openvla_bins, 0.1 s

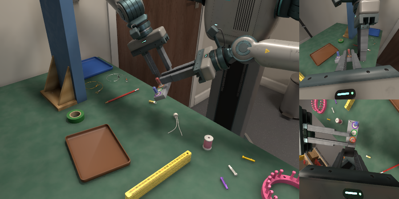R 59 -77 871, 46 81 36, -84 26 48, 37. L 51 -71 810, -84 26 49, 26 -59 76, 17. Camera 570, 2 -83 -55

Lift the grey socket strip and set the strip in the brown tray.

128 128 128 128 128 128 55 133 127 126 147 122 118 35
